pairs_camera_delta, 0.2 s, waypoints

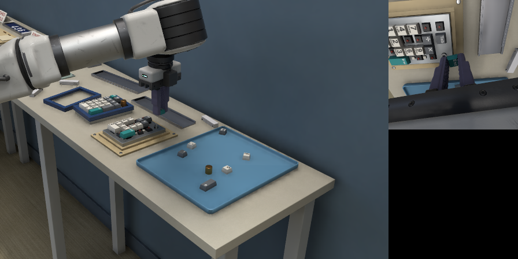R -90 -55 1265, -3 89 45, 64 -33 70, 17. Base. Camera 593, 3 -89 -45

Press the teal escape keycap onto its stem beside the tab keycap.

position x=-37 y=-2 z=+21 rotation rx=-0.2 ry=+6.7 rz=+3.4 grip=-3 | base forward=-1 left=+0 turn_left=+0.0
